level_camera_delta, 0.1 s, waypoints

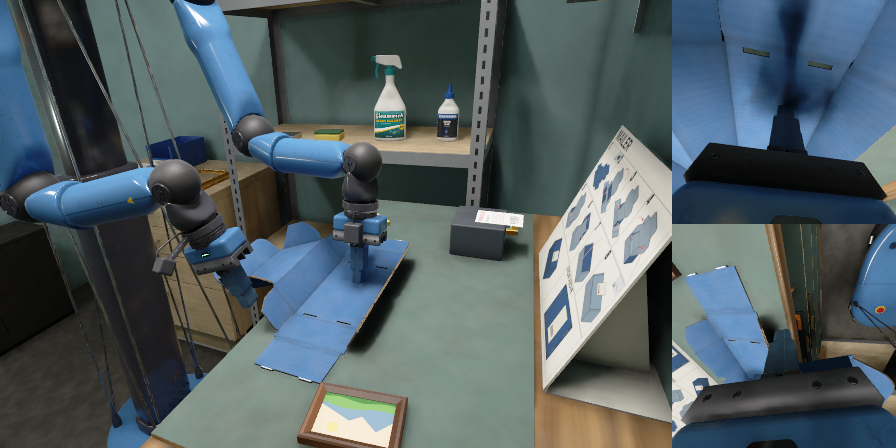R -172 382 595, 37 93 -2, -85 35 40, 0. L 24 414 709, -6 99 -16, 91 -1 -41, 0. Base. Camera 1320, -2 39 92, 100 5 0

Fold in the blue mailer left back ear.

R527516491502507500500 L501508500500500501501 B500500500
